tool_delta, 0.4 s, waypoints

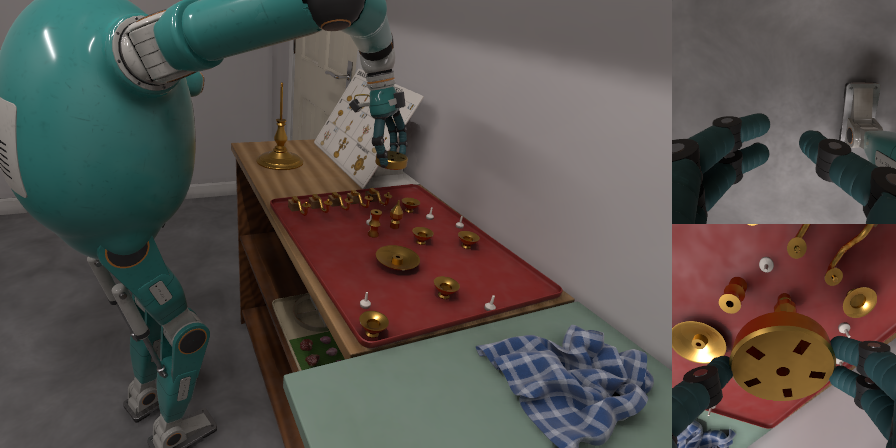R 151 312 922, 26 96 -12, 48 -2 88, 64, tips 0 -43 146, 12 38 146, -12 39 147. L -603 888 1283, 0 100 1, 70 0 -71, 20, tips 0 19 146, 12 -18 147, -12 -18 147. Base. Camera 1314, 4 48 88, 100 -8 0

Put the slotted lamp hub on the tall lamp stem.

R623569411502501507485t500521496i500483497m500482497 L500500500500500500501t500500500i500500500m500500500 B500500500
